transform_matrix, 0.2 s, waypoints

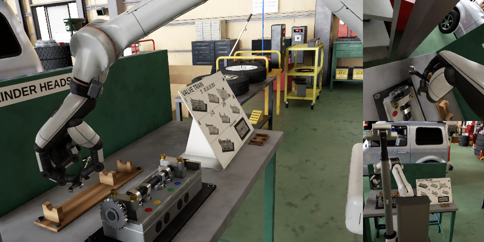R 695 333 163, -14 -19 -97, 79 57 -23, 0, tips 25 52 154, 26 81 156, 9 64 89, -14 61 79, -31 59 72. Base. Camera 189 764 476, 48 -83 -29, -87 -48 -6
matrix: -0.601 0.787 -0.138 0.695 0.796 0.573 -0.194 0.333 -0.074 -0.226 -0.971 0.163; gripper: 0.000; thumb: 0.025 0.052 0.154; index: 0.026 0.081 0.156; middle: 0.009 0.064 0.089; ring: -0.014 0.061 0.079; little: -0.031 0.059 0.072
base: 0.000 0.000 0.000

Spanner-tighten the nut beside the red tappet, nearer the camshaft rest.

matrix: -0.717 0.690 -0.094 0.701 0.694 0.694 -0.194 0.334 -0.068 -0.204 -0.976 0.159; gripper: 0.001; thumb: 0.026 0.062 0.149; index: 0.028 0.070 0.150; ring: -0.015 0.062 0.079
base: -0.001 0.000 0.000
